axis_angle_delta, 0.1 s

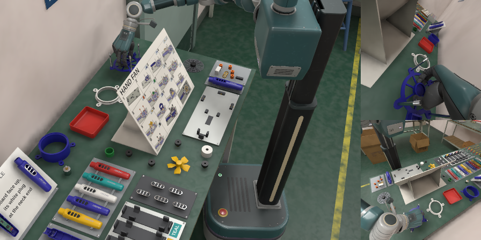R 594 -279 819, -1 1 -100, 43 90 0, 33, tips 16 22 124, 24 68 125, 6 72 126, -10 40 60, -21 40 55. Base. Camera 409 1172 1963, -3 -70 -72, -100 -1 5

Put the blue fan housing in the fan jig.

position: -0.1 0.6 5.5; rotation: 0.03 0.02 -1.00 3.3; gripper: 1.8; thumb: 0.0 1.5 -0.3; index: 0.0 -0.7 -0.1; middle: 0.0 -0.9 -0.2; ring: 0.0 0.1 -0.3; little: 0.0 0.0 -0.1
base: 0.0 0.0 0.0
